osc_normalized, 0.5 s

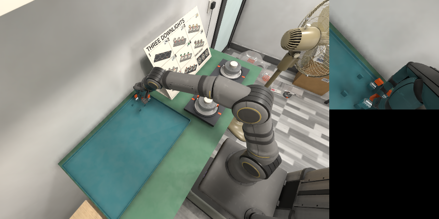R 606 26 88, 0 0 -100, 100 -1 0, 0, tips 12 31 104, 14 44 105, 6 37 54. Base. Camera 238 287 688, 34 -38 -86, -80 -60 -5

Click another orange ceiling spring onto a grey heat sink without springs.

[-0.423, -0.014, 0.350, -0.006, -0.015, -0.014, 1.00, 0.000, 0.000, 0.000, 0.000, 0.000, 0.000, 0.000, 0.000, 0.000, 0.000, 0.000, 0.000]
